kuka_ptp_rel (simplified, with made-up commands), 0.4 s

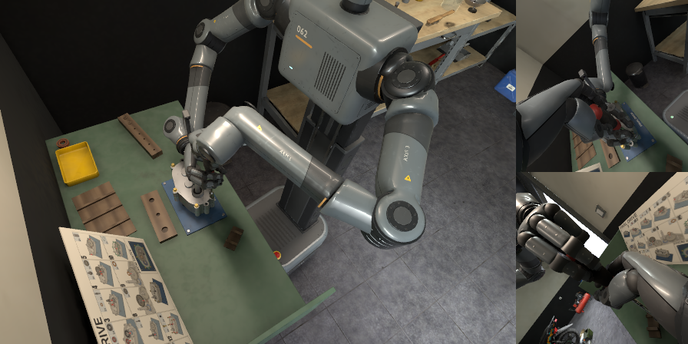R joints 17 49 -58 94 -14 43 140, 419 -6 1089, -49 87 1, 87 49 -1, 4, tips 17 37 123, 24 57 125, 6 57 125, -14 57 121. L joints 59 50 -59 121 93 -63 -27, 433 -30 1140, 0 0 -100, 21 98 0, 27, tips 17 -25 123, 25 -68 124, 6 -69 125, -14 -42 56. Torso joints 843. Base. Camera 698 392 1807, -42 -39 -82, -77 62 10

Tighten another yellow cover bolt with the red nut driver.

R: PTP_REL {A1 0.09, A2 0.02, A3 0.03, A4 -0.19, A5 0.11, A6 0.22, A7 0.07}
R: GRIP(3.5)
L: PTP_REL {A1 -8.90, A2 -0.01, A3 -1.94, A4 11.67, A5 -40.67, A6 -2.97, A7 54.32}
L: GRIP(33.9)
L: SET_thumb({thumb_x -0.3, thumb_y 6.9, thumb_z 0.7})
L: SET_index({index_x 0.6, index_y -5.6, index_z 0.4})
L: SET_middle({middle_x 0.0, middle_y -5.7, middle_z 0.6})
L: SET_ring({ring_x -0.1, ring_y 1.1, ring_z 0.6})
